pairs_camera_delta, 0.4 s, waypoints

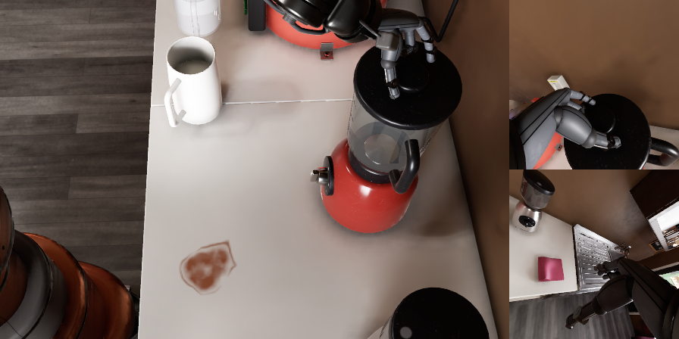R -237 225 548, 0 46 89, 73 60 -31, 81, tips 13 -10 103, 18 89 104, 3 90 105, -11 90 102. L 210 -131 783, 35 72 60, -70 63 -33, 47, tips 17 1 105, 15 -80 105, 5 -37 55, -8 -35 49. Camera 1014, 0 -46 -89

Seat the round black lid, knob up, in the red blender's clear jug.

R: position x=-1 y=+0 z=+0 rotation rx=+0.0 ry=+0.0 rz=+0.0 | L: position x=-15 y=-23 z=-44 rotation rx=-0.1 ry=-0.1 rz=+0.0 grip=+15 thumb thumb_x=-3 thumb_y=+10 thumb_z=-2 index index_x=-3 index_y=-8 index_z=-1 middle middle_x=+0 middle_y=+0 middle_z=+7 ring ring_x=+0 ring_y=+1 ring_z=+6
